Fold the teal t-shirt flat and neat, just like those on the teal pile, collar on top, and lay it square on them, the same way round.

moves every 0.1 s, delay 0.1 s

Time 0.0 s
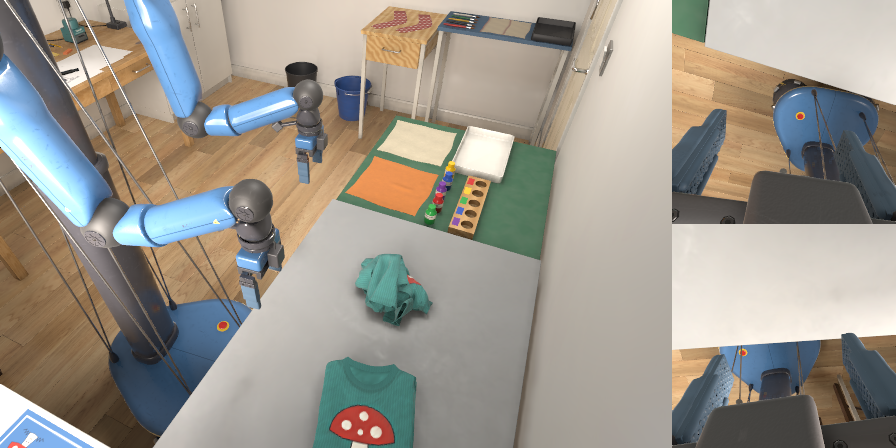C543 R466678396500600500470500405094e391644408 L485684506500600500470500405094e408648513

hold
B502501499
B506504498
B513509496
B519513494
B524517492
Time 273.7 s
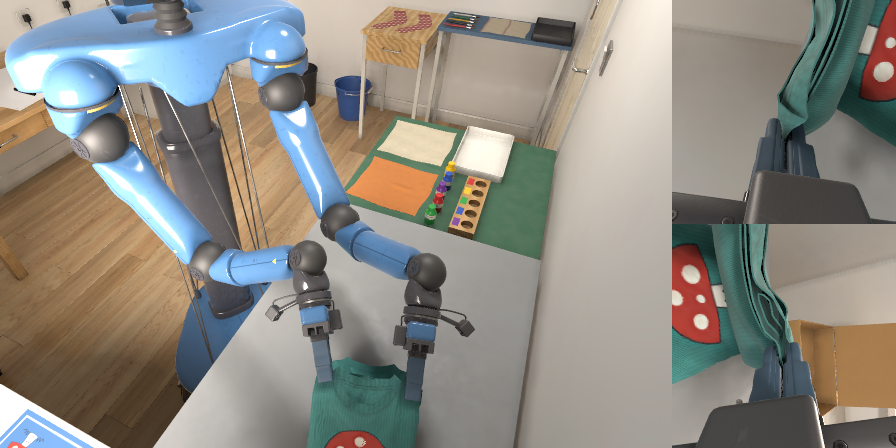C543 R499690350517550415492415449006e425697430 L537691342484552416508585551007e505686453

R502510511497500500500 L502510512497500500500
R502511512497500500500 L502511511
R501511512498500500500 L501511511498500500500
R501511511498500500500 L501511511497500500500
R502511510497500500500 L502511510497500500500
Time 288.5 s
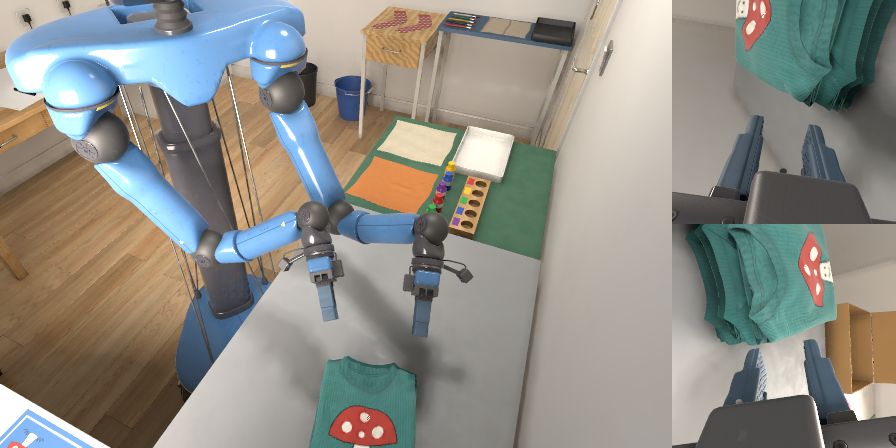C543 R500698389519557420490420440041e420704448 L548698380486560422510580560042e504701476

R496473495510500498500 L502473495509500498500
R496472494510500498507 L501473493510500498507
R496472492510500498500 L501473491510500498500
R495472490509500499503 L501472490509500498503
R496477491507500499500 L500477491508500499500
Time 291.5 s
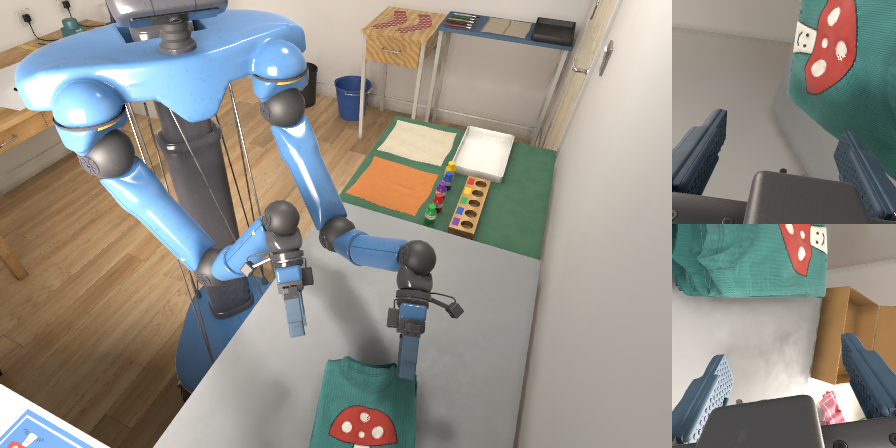C543 R483691377517568429505427431094e424710437 L535693351485547413508588546093e504702460

R484506493496497503500 L487504466485500502500
R485506493496497502500 L487502465486499502500
R487505494496497501500 L487502466486500502500
R489503495497497501500 L489502471486500502500
R492502496497497502500 L493502478487500503500
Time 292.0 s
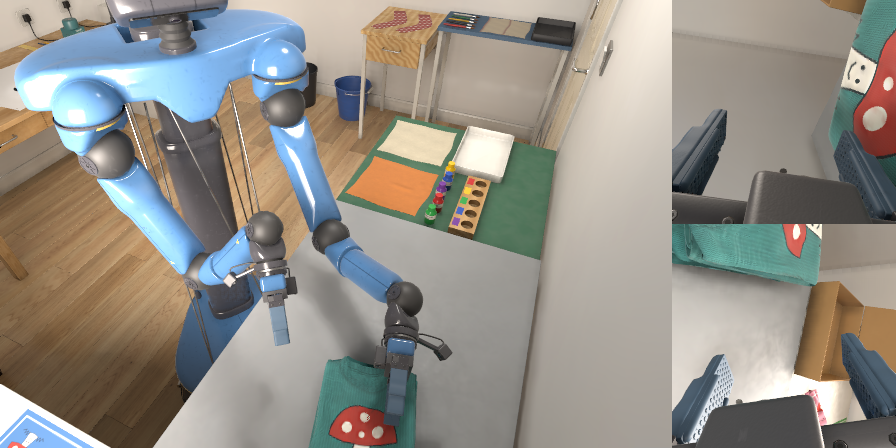C543 R475694373519563425512423438094e415715438 L528695332483521404504598520093e499702457

R496501498498498501500 L496505486490500502500
R499500500499499500500 L498510493494499501500
L499511497496499500500
L499511499497500500500
L500510499
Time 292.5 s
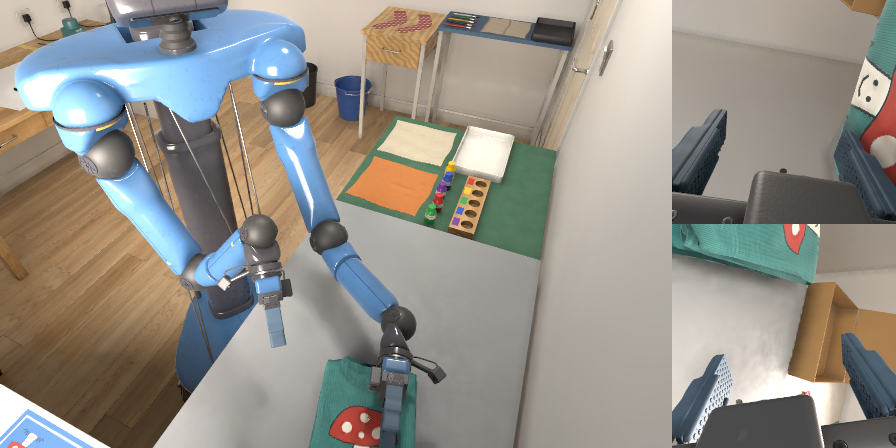C543 R474695372520562424515421440094e412717439 L527699327483506402502600506093e498701455

L500509500
L500508500
L500508500
L500506500
L500505500
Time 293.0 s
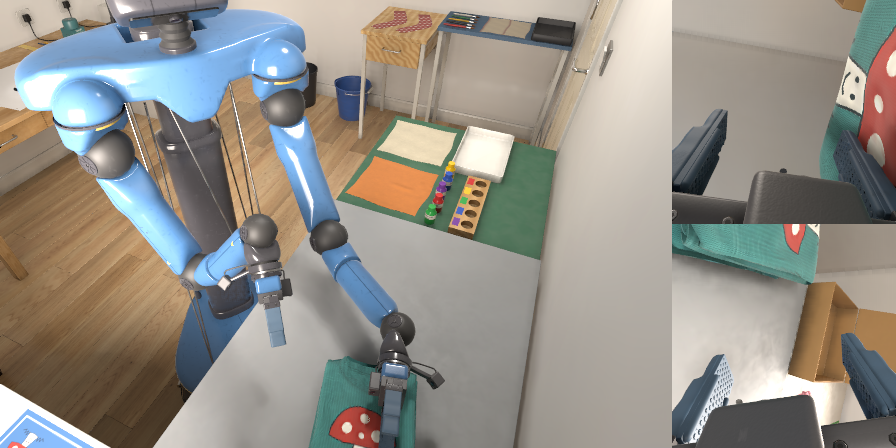C543 R474694372520562424515421440094e412717439 L527703326483505402502600505092e498701454

hold
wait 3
R501501499
hold
hold
R500500499
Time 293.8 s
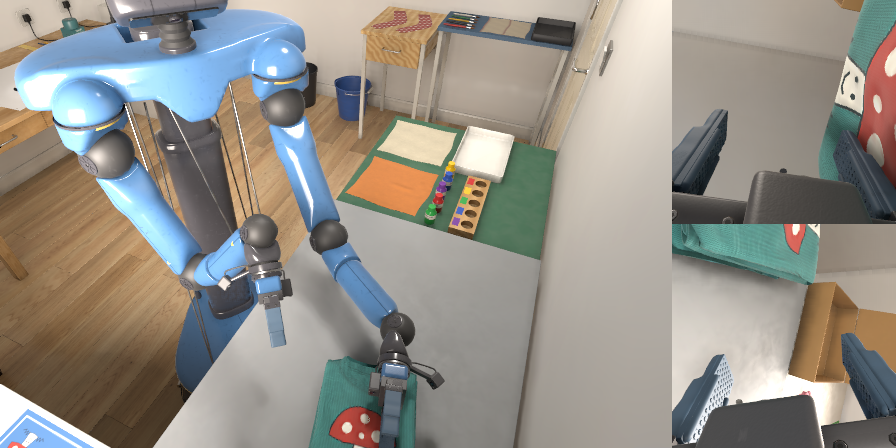C543 R474695372520562424515421440094e412717439 L527703326483505402502600505092e498701454

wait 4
L499503500
hold
L500503500
L500502500
hold
hold
L500503501
L500503502
L500503503
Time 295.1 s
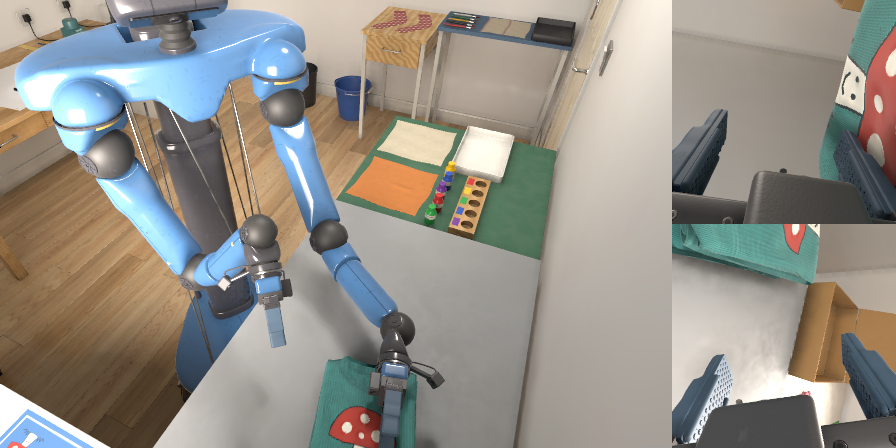C543 R474695372520562424515421440094e412717439 L527703327483505402502600505093e498701454

L500503504
L501503505
L501503505
L501503504
L501503503
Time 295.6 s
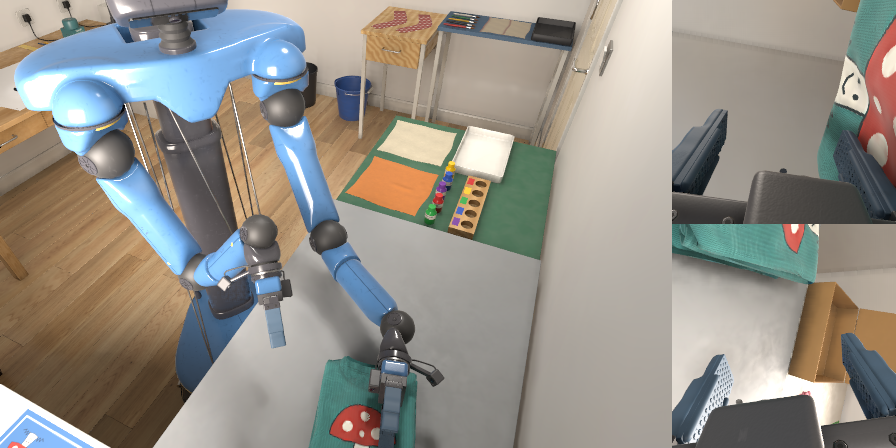C543 R474695372520562424515421440094e412717439 L527703328483505402502600505092e498702456

hold
L500503502
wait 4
L500503502
L501503503
L501503505
L501502506
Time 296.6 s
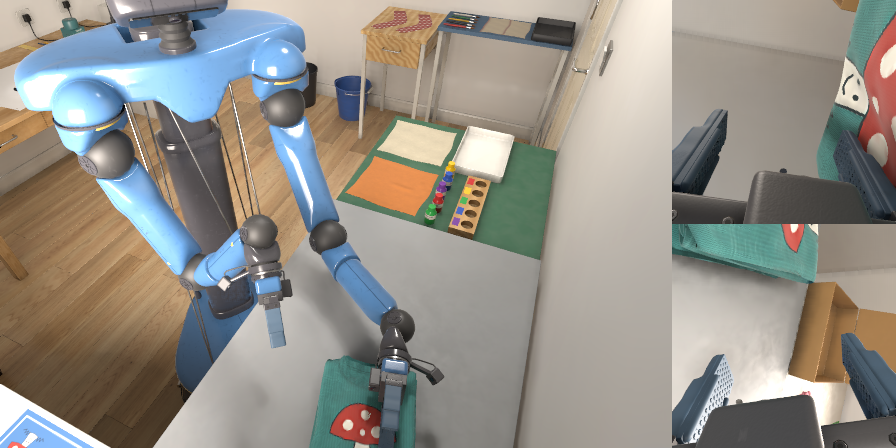C543 R474695372520562424515421440094e412717439 L527703329483505402502600505092e498703457

L501502505
L500503505
L500503505
hold
L500502502
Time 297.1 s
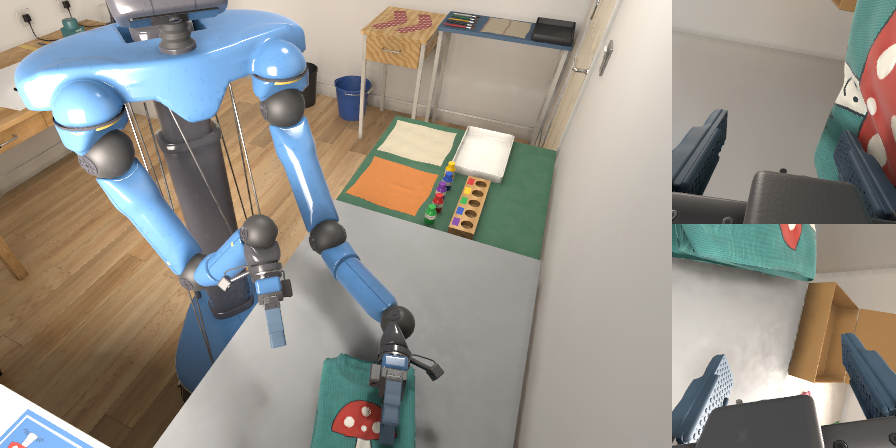C543 R474695372520562424515421440094e412717439 L527703331483505402502600505093e497704458

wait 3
L500501502
L501499502
L501496501
L500492501
L500488501
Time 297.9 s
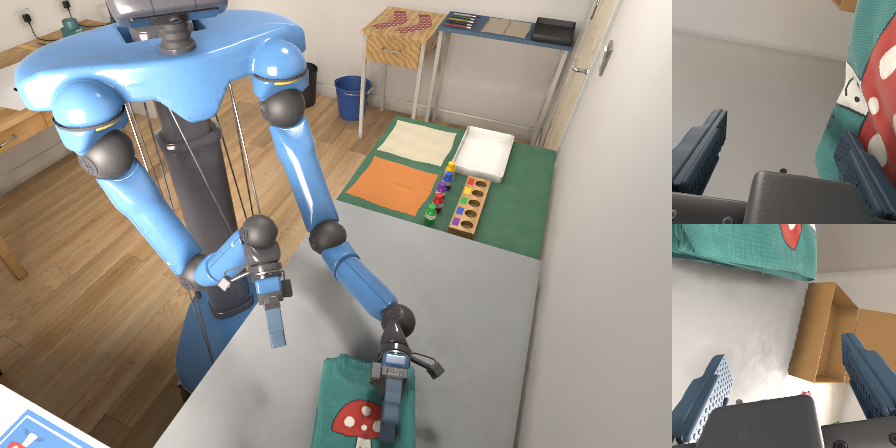C543 R474695372520562424515421440094e412717439 L527702332483505402502600505093e497704459

L500485500
L500481500
L499480500
L499482500
L500486500
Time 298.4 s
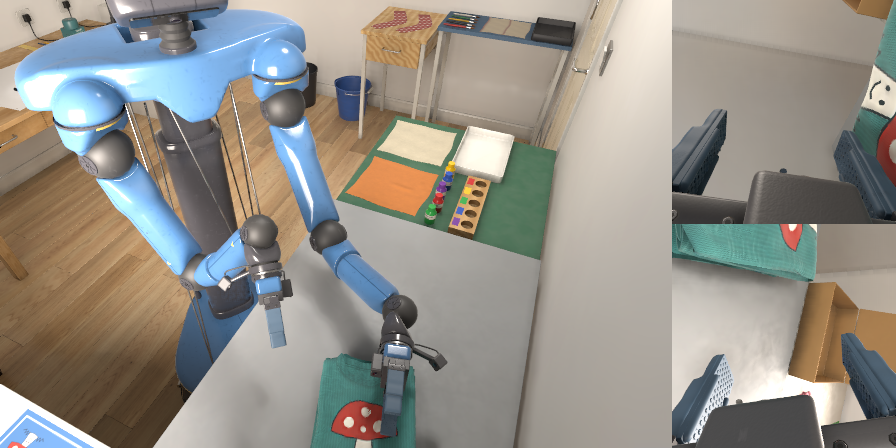C543 R474695372520562424515421440094e412717439 L527694332483506402502600505093e498704458

L500493500
hold
hold
L492501501
L483502501
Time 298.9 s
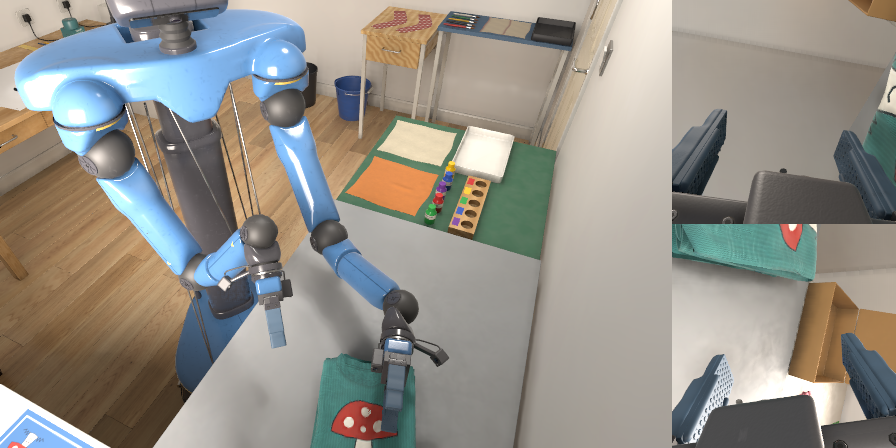C543 R474695372520562424515421440094e412717439 L527690332483505402502600505093e498703457

L475504500
L472506500
L475508500
L480509500
L485510500
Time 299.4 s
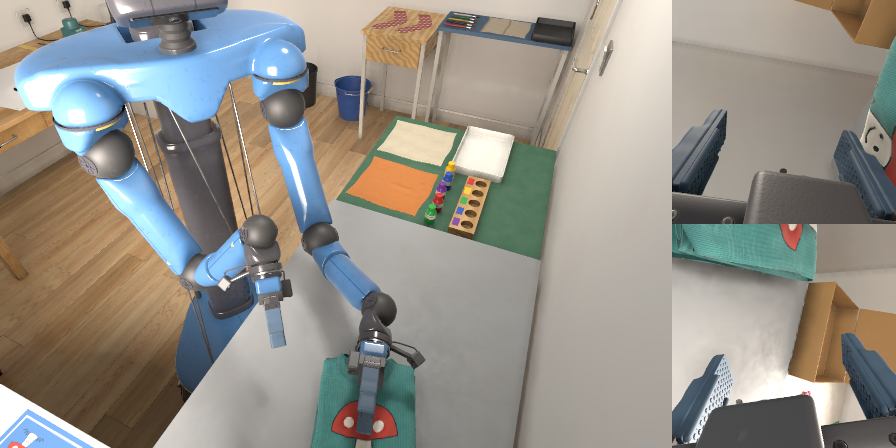C543 R474695372520562424515421440094e412717439 L515693332483506402502600505093e492708460

L489512501
L492513500
L495512500
L498510500
L500509500
